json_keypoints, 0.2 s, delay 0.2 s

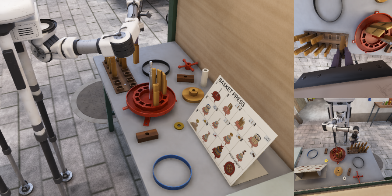R 694 135 1043, 0 1 -100, 29 -96 -1, 11. Base. Camera 292 -1204 1798, 25 72 -64, 94 -34 -1
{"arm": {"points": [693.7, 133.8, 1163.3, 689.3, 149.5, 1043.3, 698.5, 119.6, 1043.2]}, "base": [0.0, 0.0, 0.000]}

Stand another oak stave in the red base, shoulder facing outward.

{"arm": {"points": [720.9, 30.2, 1209.9, 715.2, 39.1, 1089.9, 726.2, 21.9, 1089.8]}}
